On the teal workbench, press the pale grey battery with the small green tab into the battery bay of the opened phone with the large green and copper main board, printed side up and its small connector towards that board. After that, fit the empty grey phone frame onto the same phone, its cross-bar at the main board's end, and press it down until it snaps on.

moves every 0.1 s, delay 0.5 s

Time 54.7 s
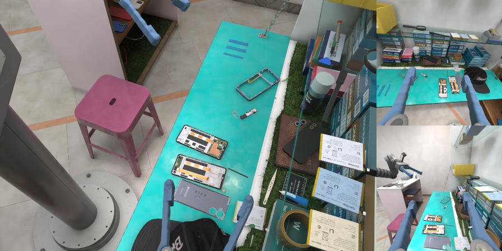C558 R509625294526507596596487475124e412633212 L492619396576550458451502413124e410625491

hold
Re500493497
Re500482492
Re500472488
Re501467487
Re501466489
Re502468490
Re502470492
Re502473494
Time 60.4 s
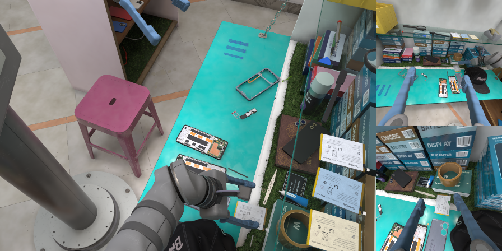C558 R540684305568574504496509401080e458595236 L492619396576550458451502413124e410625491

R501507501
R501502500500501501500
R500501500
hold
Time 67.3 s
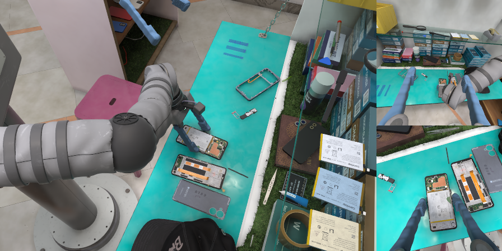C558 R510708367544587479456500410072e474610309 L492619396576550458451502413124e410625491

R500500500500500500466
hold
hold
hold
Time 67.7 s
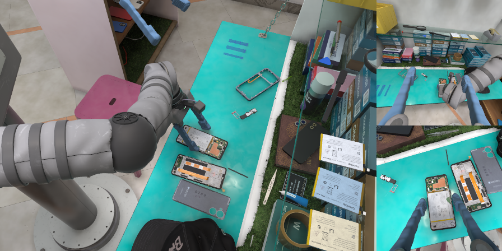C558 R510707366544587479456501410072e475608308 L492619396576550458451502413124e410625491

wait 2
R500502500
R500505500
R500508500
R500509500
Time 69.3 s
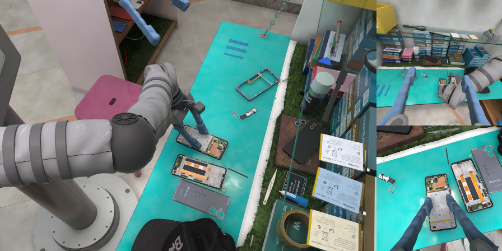C558 R510708366544587478456500410038e474610309 L492619396576550458451502413124e410625491

hold
hold
R501489496499499499540 L509507504500497501469
R503477490499498497540 L519514508500493502500
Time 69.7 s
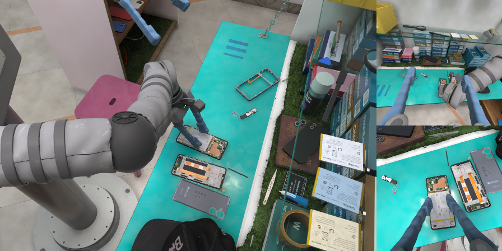C558 R510705366544587479456501410038e475607308 L492619396576550458451502413124e410625491

R507462479498496496540 L533525513500488504500
R512453468498494495540 L543533517499483505500
R517452456497493494535 L550540520499480505500
R521455448497493494500e502461446 L553545522499478506500e523529473
R525462441497494494500 L554547522500478506500
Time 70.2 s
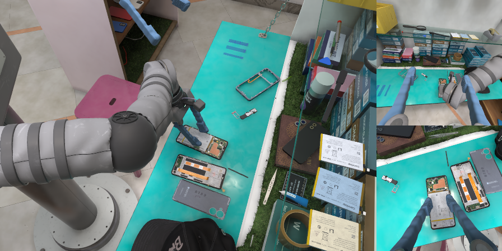C558 R510705366544587479456500410038e475607308 L492620396576550458451502413124e410625491

R528469437498495495500 L554549522500477506500
R530476434498495495500 L553550522500477506500
R530482433498495495500 L551551522500477506500
R530487434498495495500 L550552522500477506500
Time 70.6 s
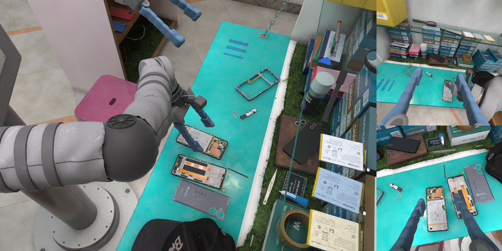C558 R513692358550584480461501408078e477597298 L503628401579553469464499407093e414630486

R529492437498496496500 L549553521500477506500
R525495447498497497500 L549554520500476506500
R520497459498498498500 L547555520500476506500
R512498475499498498500 L546555520500476506500
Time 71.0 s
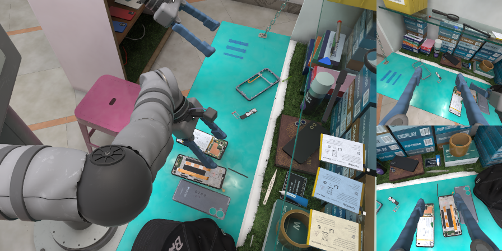C558 R521681340556581481467501406080e476589279 L520643408580558487486496401093e422638477

L545556520500477506500
L544557519500477506500
R501500499500500500500 L543558518500477506500
L540557517500478506500
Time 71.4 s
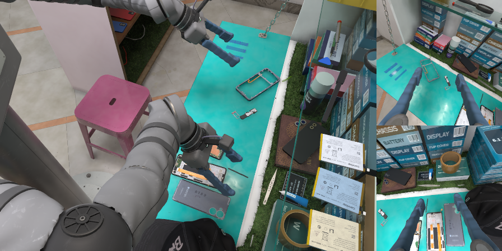C558 R530678320561578482472500404080e471588261 L535659414577564505510496401093e429644466

L537553515499479505500
R500500500 L530545513499483504500
L522534510500487503500
L513521506
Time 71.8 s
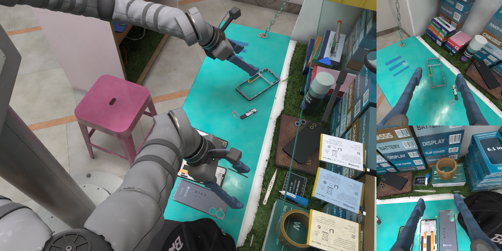C558 R533678314562577483473500404080e469588256 L550676420568569523535497406093e438647452

L507510503500496500500
hold
hold
hold
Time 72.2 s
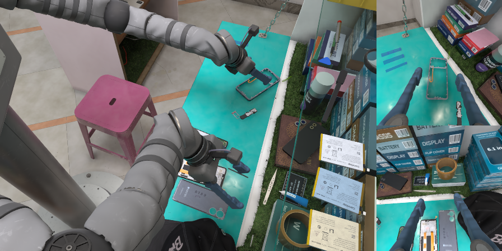C558 R533678314562577483473500404080e469588256 L562693425557574537555499416093e448644435

L500500500
L500501500
L502508502501500499500
L504516504502500498500
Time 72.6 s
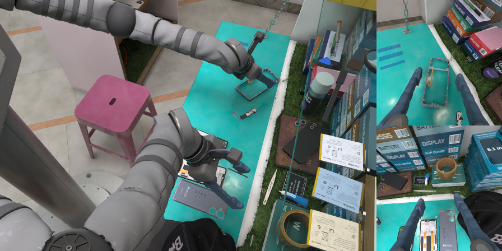C558 R533678314562577483473500404080e469588256 L565698427553574540561500420093e452641428

L506523505503500497500
L506525505503500497500
L505523504
L504519503501500498500
L502512502
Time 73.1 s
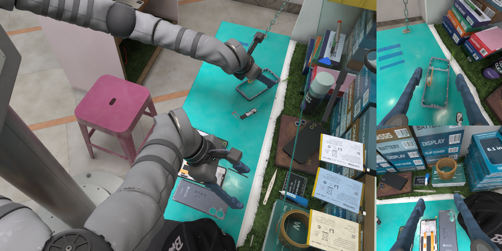C558 R533678314562577483473500404080e469588256 L565699427553574541561500421093e452641428

L501507502
hold
hold
hold
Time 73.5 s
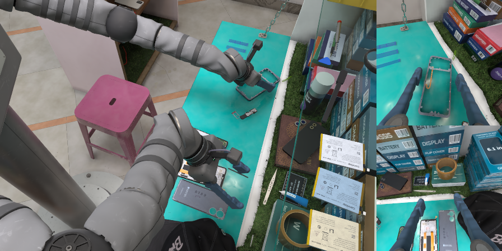C558 R533678314562577483473500404080e469588256 L567707428555571543561501421093e452641424

L500500500500500500473
hold
hold
hold
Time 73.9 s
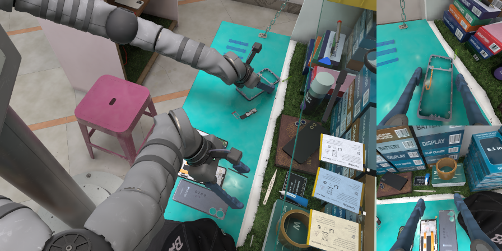C558 R533678314562577483473500404080e469588256 L567709429556571543561500421093e453641422

hold
hold
hold
hold
L497489496
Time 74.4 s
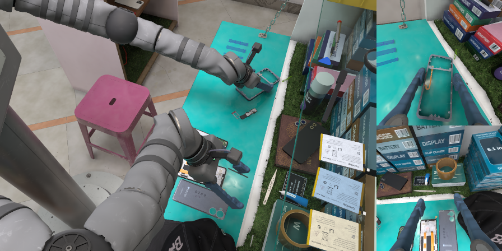C558 R533678314562577483473500404080e469588256 L567709429556571543561500421076e453641422

L492478491500501500500
L484469481500505500500
L475467472500510500500
L468475462500516500500
L464484457500521500500
L461493454500524500500
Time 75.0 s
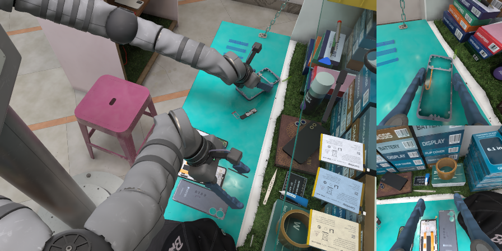C558 R533678314562577483473500404080e469588256 L567709429556571543561500421076e453641422

L460498452500526500500
L459500451500527501500
L459501450500528501500
L459501450500528501500
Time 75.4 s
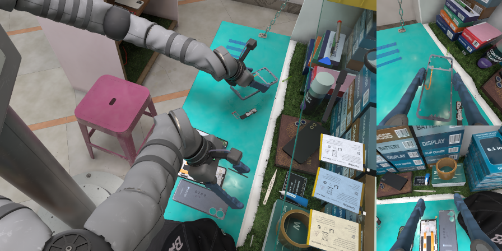C558 R533678314562577483473500404080e469588256 L560699420561571536552500414076e447647432

L459501450500528501500
L459501450500528501500
L459501450499528501500
L458501450499527500500
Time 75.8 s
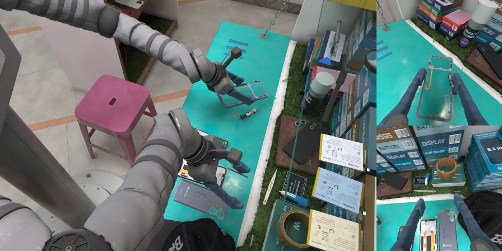C558 R533678314562577483473500404080e469588256 L548697405568570519527500404076e438653443

L458502451499527500500
L459502452499526500500
L462504455500525501500
L468510462500520501500
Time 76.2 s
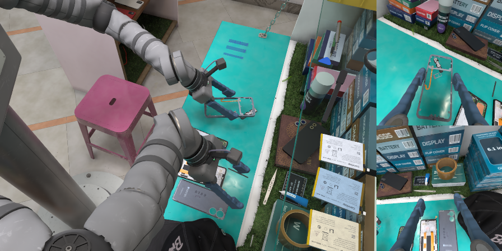C558 R533678314562577483473500404080e469588256 L536697390571571500499501400076e432655450

L475517470500514501500
L482522480499508500500
L488524486
L493517492
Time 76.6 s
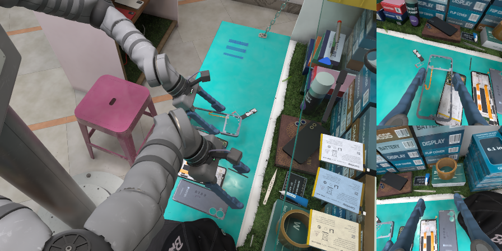C558 R533678314562577483473500404080e469588256 L523698375568571480471500404076e429655455

L496511496500501500500
hold
hold
hold
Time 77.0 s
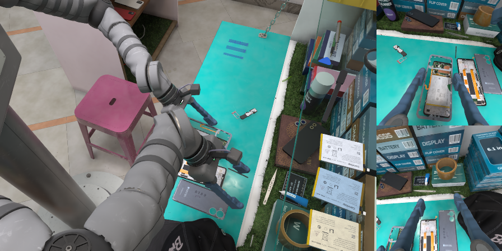C558 R533678314562577483473500404080e469588256 L515703366564571470457500410076e428655456

hold
L500501500
L500503500500499500500
L500505500
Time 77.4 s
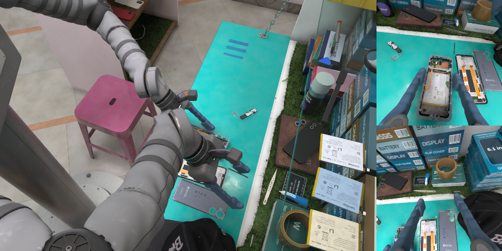C558 R533678314562577483473500404080e469588256 L514706365563571469456500410076e426657455

L500506500
L500506500
L500507500
L500509500e496505497
L500511500
L500513501
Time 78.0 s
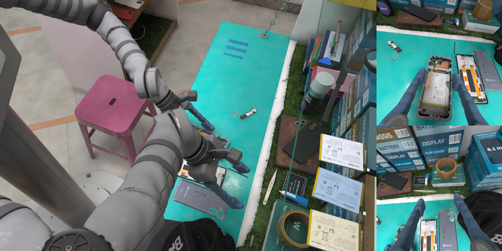C558 R533678314562577483473500404080e469588256 L514707365564571469456500410076e426657455

L500516501
L500518501
hold
hold
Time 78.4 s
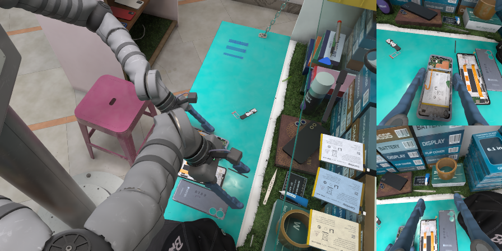C558 R533678314562577483473500404080e469588256 L514709365564571469457500410076e426658454

hold
L499512501
L499507501
L499502501
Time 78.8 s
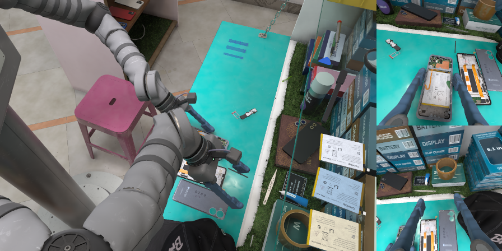C558 R533677314562577483473500404080e469588256 L514709365565570469457500410076e425659454

L500499501
L500497500
R500500500 L500495500
hold
L500495500
hold
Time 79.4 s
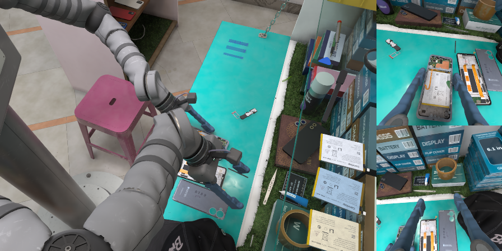C558 R533678314562577483473500404080e469588256 L514709365564570469457500410076e425659454

hold
hold
hold
L500503500
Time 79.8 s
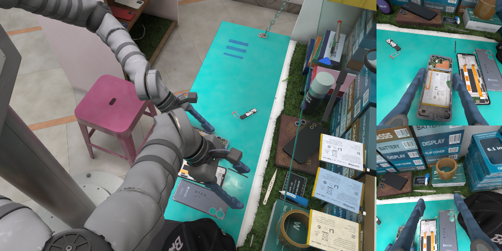C558 R533678314562577483473500404080e469588256 L514709365564571469457500410076e426658454

L500506500
hold
L500504500500500500512
hold
hold
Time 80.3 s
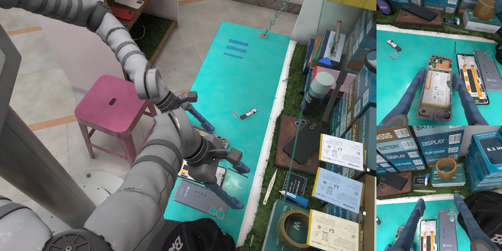C558 R533678314562577483473500404080e469588256 L514708365564571469457500410076e426658454

hold
hold
hold
L500499501
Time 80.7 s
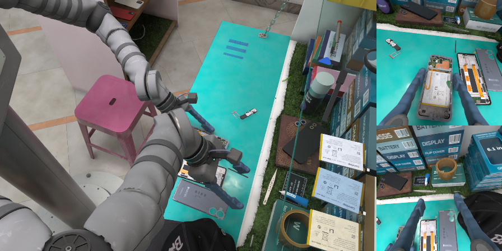C558 R533678314562577483473500404080e469588256 L514709365564571469457500410076e426658454

L500492501
L499481501
L496467502
L491456503
L485448507e503486515
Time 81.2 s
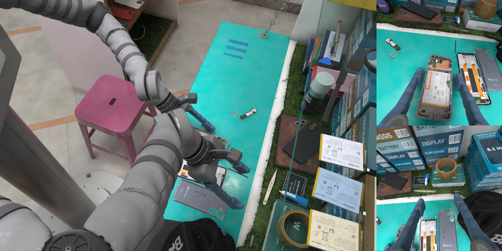C558 R533678314562577483473500404080e469588256 L514709365564571469457500410088e426659454

L479446510
L474450512
L472456513
L475465512
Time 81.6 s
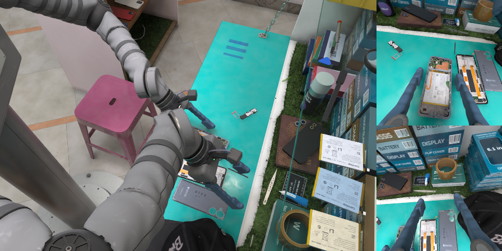C558 R533678314562577483473500404080e469588256 L514706365564571470457500410088e426657455

L479475510
L487486507
L493493503
hold
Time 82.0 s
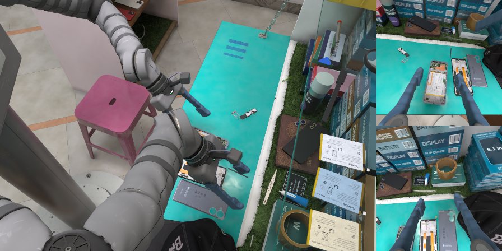C558 R533678314562577483473500404080e469588256 L509691367564571469457500410088e426653460

hold
hold
hold
hold
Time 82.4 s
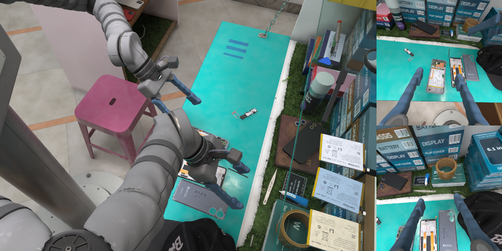C558 R533678314562577483473500404080e469588256 L501680371564571469457500410088e425649466

hold
hold
hold
hold
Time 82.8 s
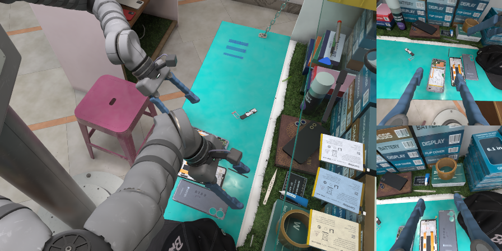C558 R533678314562577483473500404080e469588256 L501679371564571469457500410088e425649466

hold
hold
hold
hold
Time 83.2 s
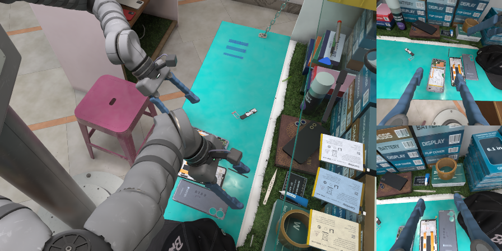C558 R533678314562577483473500404080e469588256 L501679371564571469457500410088e425649466

hold
hold
hold
hold
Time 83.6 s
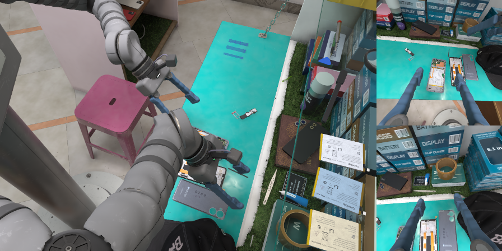C558 R533678314562577483473500404080e469588256 L501679371564571469457500410088e425649466

done
